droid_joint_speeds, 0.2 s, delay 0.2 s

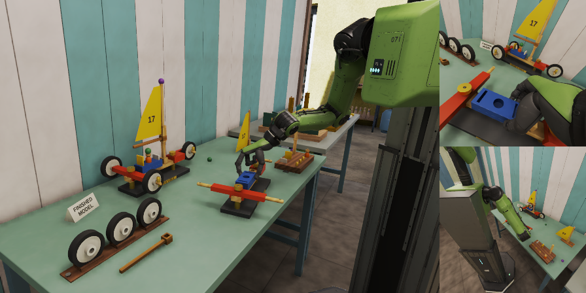R joints -31 32 129 -64 72, 340 -284 89, 17 22 -96, 75 -66 -1, 38, tips 15 21 124, 24 74 125, 6 74 125, -10 43 56. Torso joints 742. Base. Camera 755 571 493, -32 -90 -31, -95 32 3

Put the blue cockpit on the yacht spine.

[-0.01, 0.01, 0.02, 0.00, 0.01, 0.59, -0.010, -0.139, 0.035, 0.006, 0.075, 0.014, 0.002, 0.075, 0.022, 0.000, 0.000, 0.000, 0.000, 0.000, 0.000, 0.00]
